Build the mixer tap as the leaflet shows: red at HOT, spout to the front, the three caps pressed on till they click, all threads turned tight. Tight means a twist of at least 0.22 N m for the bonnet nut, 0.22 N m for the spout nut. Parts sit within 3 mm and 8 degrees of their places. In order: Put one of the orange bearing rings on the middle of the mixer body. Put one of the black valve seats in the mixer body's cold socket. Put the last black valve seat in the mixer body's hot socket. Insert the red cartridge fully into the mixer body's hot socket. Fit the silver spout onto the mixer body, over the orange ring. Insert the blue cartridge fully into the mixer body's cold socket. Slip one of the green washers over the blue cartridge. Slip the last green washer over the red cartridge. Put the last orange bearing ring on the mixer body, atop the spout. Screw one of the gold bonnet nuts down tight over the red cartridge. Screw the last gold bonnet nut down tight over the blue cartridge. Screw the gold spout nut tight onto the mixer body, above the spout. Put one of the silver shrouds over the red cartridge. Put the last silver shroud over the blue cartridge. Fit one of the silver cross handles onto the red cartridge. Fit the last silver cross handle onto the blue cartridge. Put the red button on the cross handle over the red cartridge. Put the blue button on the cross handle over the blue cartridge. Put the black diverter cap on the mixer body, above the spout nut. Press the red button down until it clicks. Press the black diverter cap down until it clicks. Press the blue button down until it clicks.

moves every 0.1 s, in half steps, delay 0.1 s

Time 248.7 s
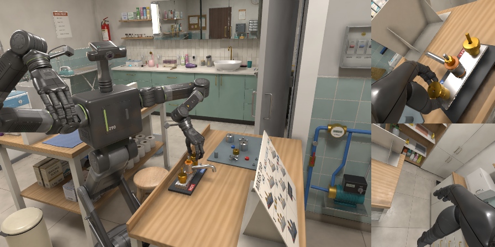C522 R409560425500600500572500431096t515488623i521606624m504606625r487607622l472604602e334565437 L505656524505600498433505574034t515479624i525431625m507431626r490457556l478458551e520592615

L501516503
hold
L502502501
hold
hold
L502500501500528500500
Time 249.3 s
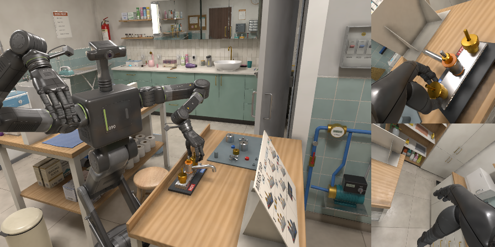C522 R408560425500600500572500431096t515488623i521606624m504606625r487607622l472604602e334565437 L505657524505600498433505575034t515479624i525431625m507431626r490457556l478458551e520593615

L502500501500556500500
L501500503500576500500t501481496i498509498m499509497e475486560
L499502502500578500500
L499502502500580500500
L499500502499576502500
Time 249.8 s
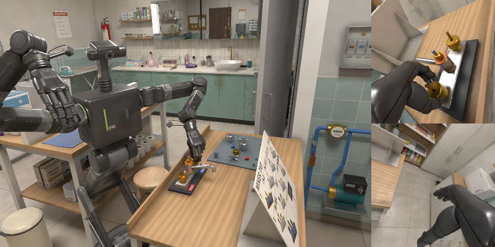C522 R408560425500600500572500431096t515488623i521606624m504606625r487607622l472604602e334565437 L505658524503600496481504598033t516479624i524430625m506431626r490457556l478458551e516591625

L502500501499574502500
Re500502500 L502500501499572502500t499481496e505486487
L502500501500574500500
L502500501500576500500
L500500500500580500500t498482496
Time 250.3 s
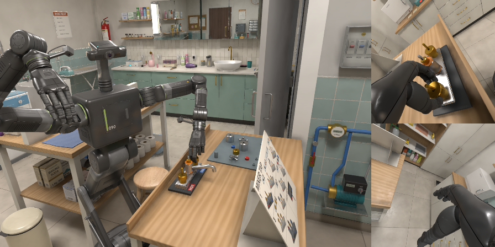C522 R408560425500600500572500431096t515488623i521606624m504606625r487607622l472604602e334565437 L505657525501600495533504594033t516478625i524430626m505431626r490457556l478458551e517589622

L499502502500586500500e523504444
L499502502500602500500t498484496i499509498m501508497
L500500500502616501500
L500500500501626503500e529504381
L500500500502630501500
